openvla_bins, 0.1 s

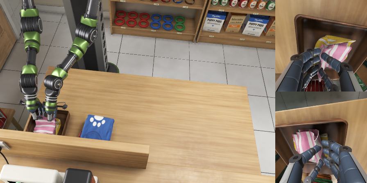R -554 143 1444, 11 65 75, 11 -76 64, 0, tips 0 -8 144, 12 9 146, -12 9 146. L -491 149 1442, -20 63 75, -4 76 -65, 0, tips 0 8 144, 12 -9 146, -12 -8 146. Base. Camera 1356, 4 -56 -83

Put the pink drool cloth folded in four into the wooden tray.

128 127 128 133 129 128 0 128 127 128 128 129 128 128 129 128 128 127 128 133 129 129 0 128 128 128 128 128 128 128 128 128 128 128 128
